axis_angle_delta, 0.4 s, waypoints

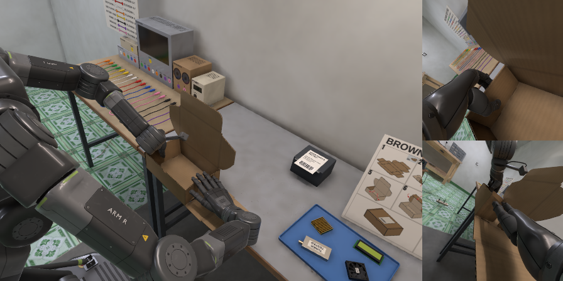R 427 -249 795, 13 51 -85, 20 83 53, 30, tips 55 104 75, 27 145 95, 5 153 102, -17 148 93, -40 122 86. L 449 24 849, 19 12 -97, -54 -82 -20, 21, tips 17 -28 124, 23 -69 124, 6 -59 125, -10 -42 60, -22 -41 54. Base. Camera -13 -678 1555, 57 55 -61, 72 -69 6

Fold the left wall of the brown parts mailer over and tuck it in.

right position: -0.4 -0.1 -0.8; rotation: -0.94 0.24 0.24 2.0; gripper: 2.6; thumb: 0.0 0.0 0.0; index: 0.4 -0.9 0.9; middle: 0.0 0.0 0.0; ring: -0.3 -0.8 0.9; little: 0.0 0.2 -0.3
left position: -0.1 0.1 -1.3; rotation: 0.87 -0.49 0.00 3.4; gripper: 2.1; thumb: -0.1 0.1 0.0; index: 0.0 0.3 0.0; middle: 0.0 0.0 0.0; ring: 0.0 0.0 0.0; little: 0.0 0.0 0.0
base: 0.0 0.0 0.0
